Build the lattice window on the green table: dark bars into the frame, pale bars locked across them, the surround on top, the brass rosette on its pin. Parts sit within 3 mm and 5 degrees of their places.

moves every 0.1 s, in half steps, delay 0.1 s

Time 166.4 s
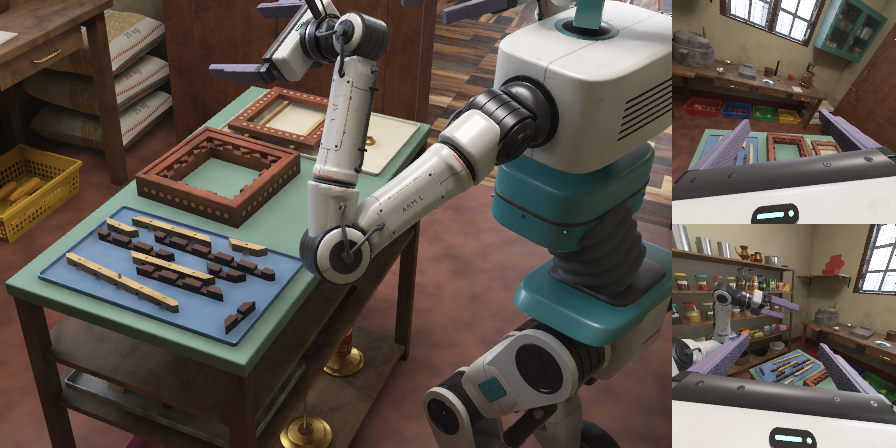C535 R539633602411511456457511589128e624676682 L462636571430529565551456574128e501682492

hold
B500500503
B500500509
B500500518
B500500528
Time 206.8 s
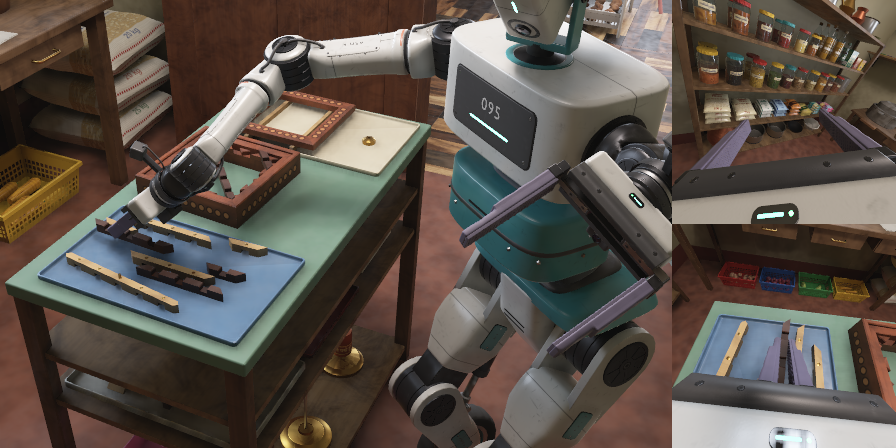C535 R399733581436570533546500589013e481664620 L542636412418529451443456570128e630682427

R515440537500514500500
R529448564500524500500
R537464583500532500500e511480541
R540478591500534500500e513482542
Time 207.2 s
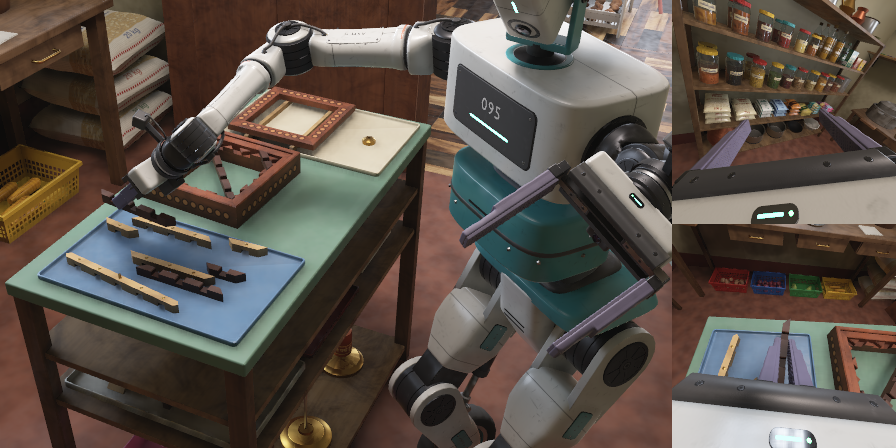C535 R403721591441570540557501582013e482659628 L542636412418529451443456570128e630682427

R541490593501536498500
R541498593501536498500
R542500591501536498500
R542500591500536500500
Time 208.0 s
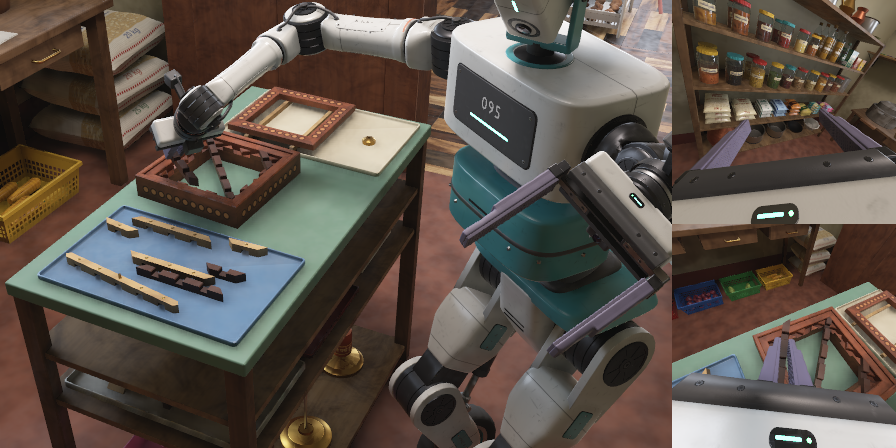C535 R422720632470570565591500542013e490659645 L542636412418529451443456570128e630682427

R528532557500522500500
R515532532500512500500
R506524511
R501510503
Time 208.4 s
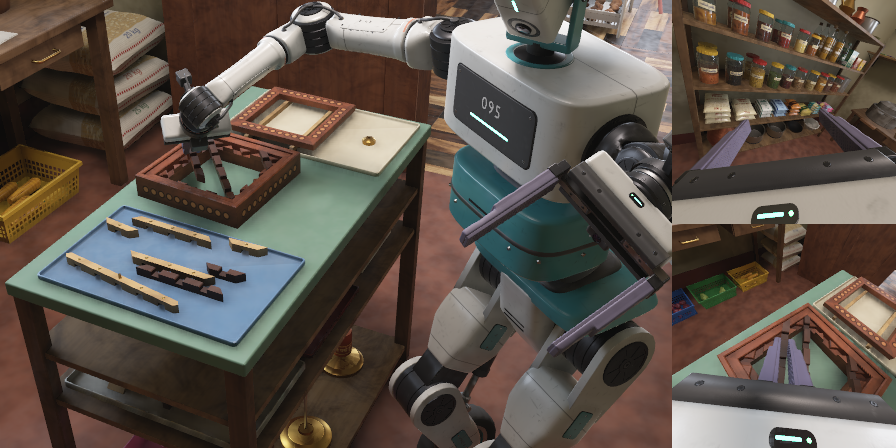C535 R427727642480570569596500529013e492661648 L542636412418529451443456570128e630682427

hold
hold
R502504501
R501510503
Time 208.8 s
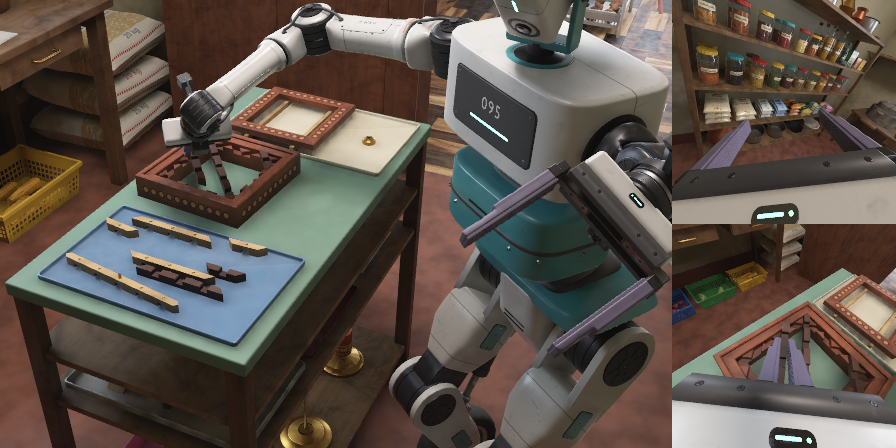C535 R427728642479570569596500529013e492661648 L542636412418529451443456570128e630682427

R501514503
R500514500
R498512499
R494512498
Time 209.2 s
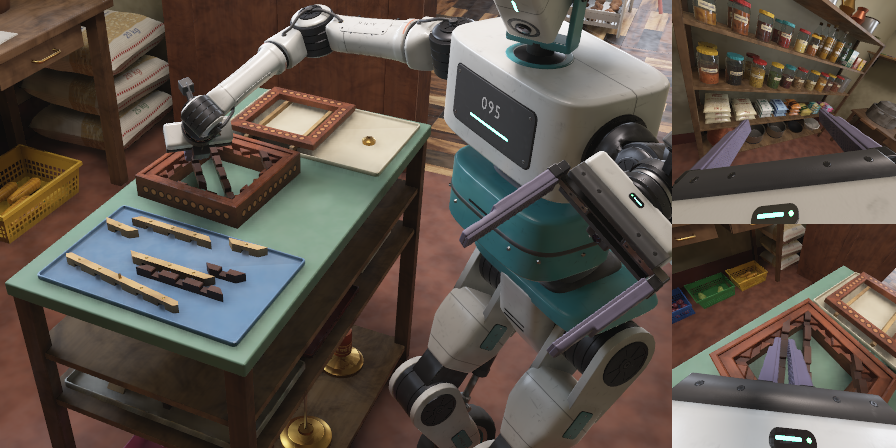C535 R427731643479570569596500529013e492662647 L542636412418529451443456570128e630682427

R496512498
R499514497
R501516498
R500516500
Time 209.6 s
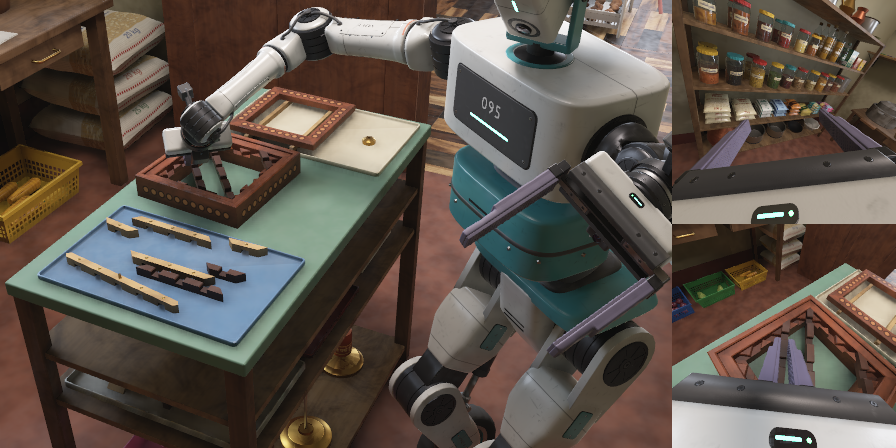C535 R427734642479570569596500529013e491663646 L543636412418529451443456570128e630682427

R500510500
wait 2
R500504500498500499510
R500504500498500499507
hold
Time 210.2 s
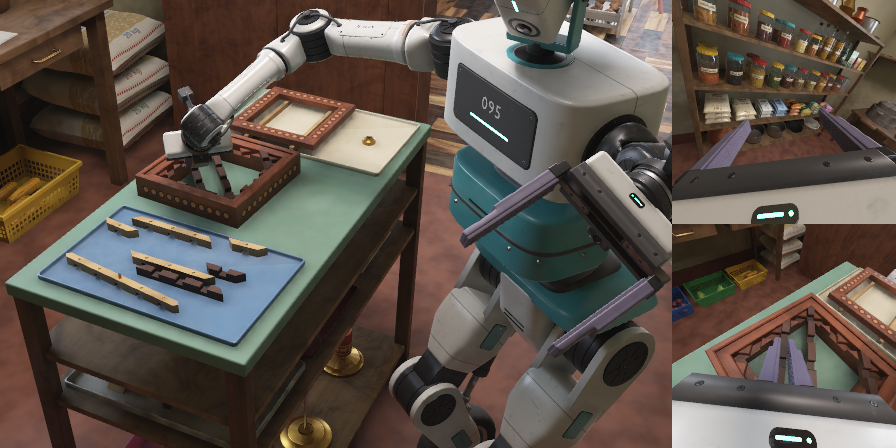C535 R427735643479570569596500529013e491664646 L543636412418529451443456570128e630682427

hold
R500498500
R500486500
R500476500
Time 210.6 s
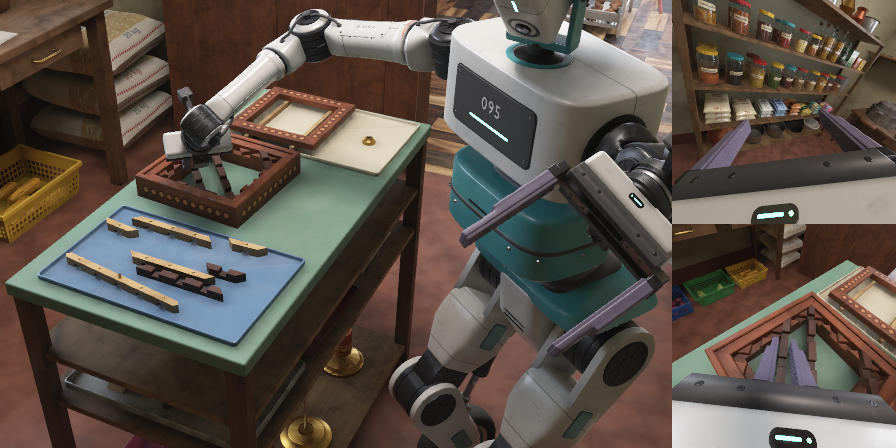C535 R427735642480570568596500529020e491663647 L542636412418529451443456570128e630682427

R500464500e498478504
R502454496e498478504
R506456474500494500500
R515466450500484500500
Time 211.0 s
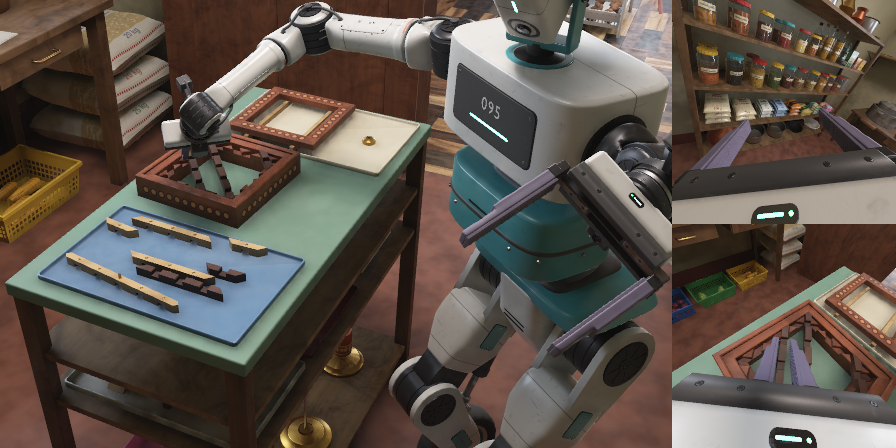C535 R427726641479570568596500529020e492660648 L543636412418529451443456570128e630682427

R520478422500478500500
R525488404498474499500
R527494396498470499500
R527498396500470500500
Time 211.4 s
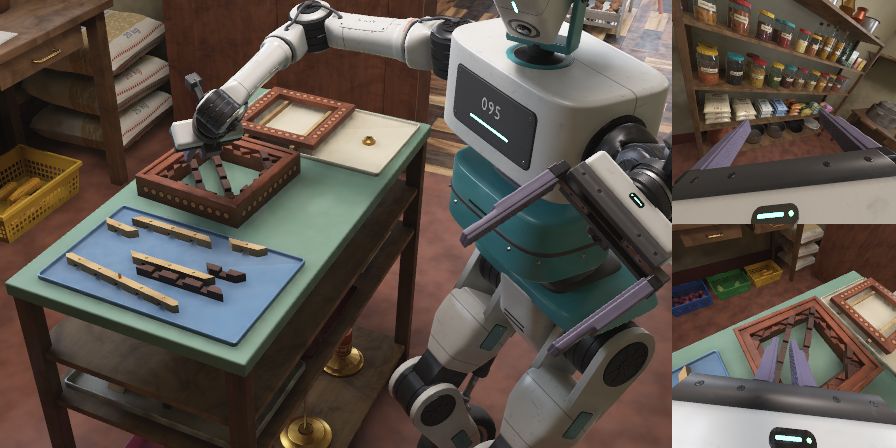C535 R432722623467571562589501546020e490660645 L542636412418529451443456570128e630681427

R527500396499470497500
R527502396499470497500e479502458
R527502394498470499500e475490450
R527500394498470499500e475482446
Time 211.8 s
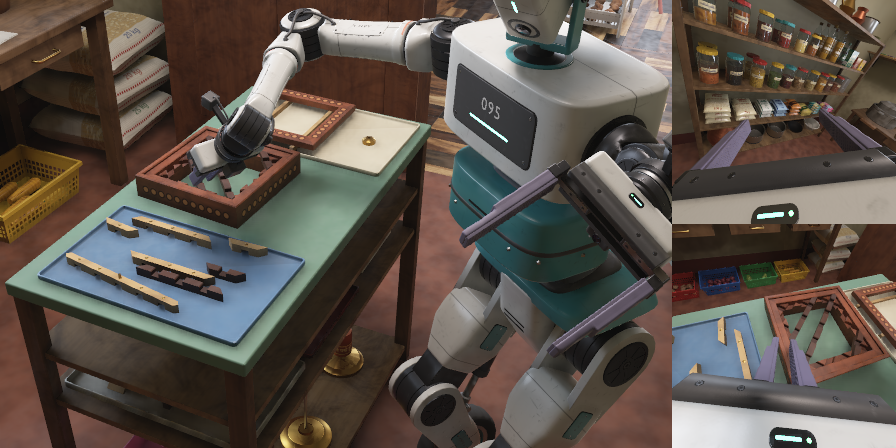C535 R438722600454571553575500566020e485660635 L542636412418529451443456570128e630682427

R529500395499470497500e476476440
R529502395499470497500e478480434
R530508393499470497500e481482433
R528514397499470497500e485484428
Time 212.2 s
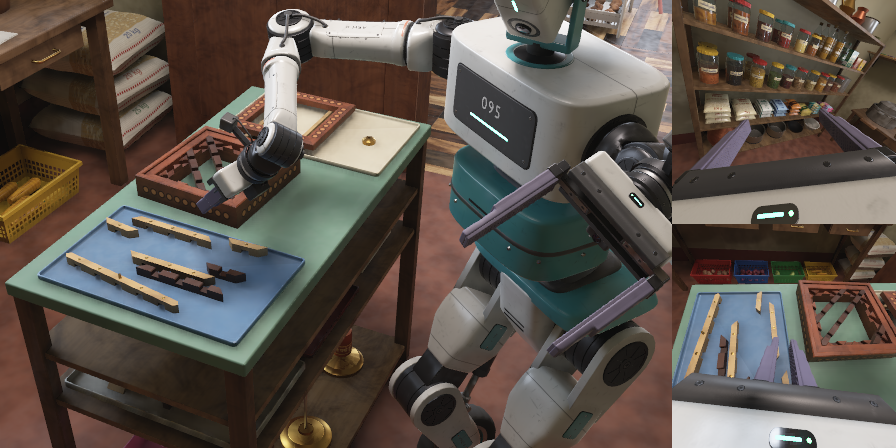C535 R444722576444572540558500581020e480655620 L543636412418529451443456570128e630682427

R526524409498474499500
R522536422498478499500
R514540452499486497500
R505532478498492499500
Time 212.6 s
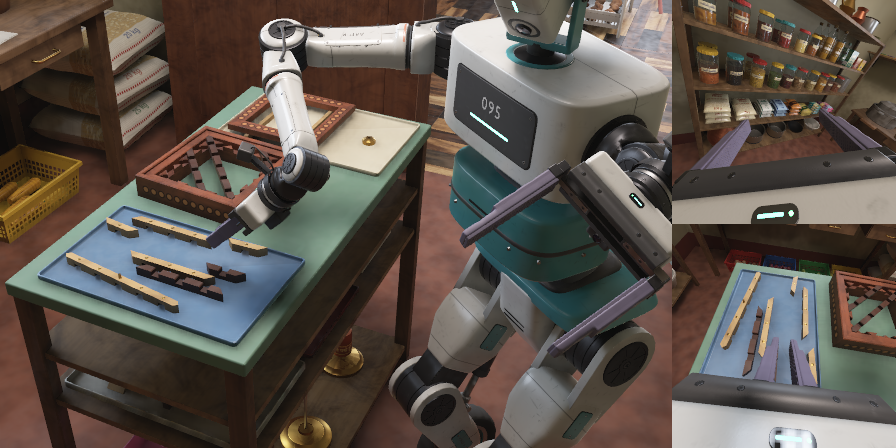C535 R449729557438573529541500591020e478658608 L542636412418530451443456570128e630682427

R500518494
R501506498
hold
hold
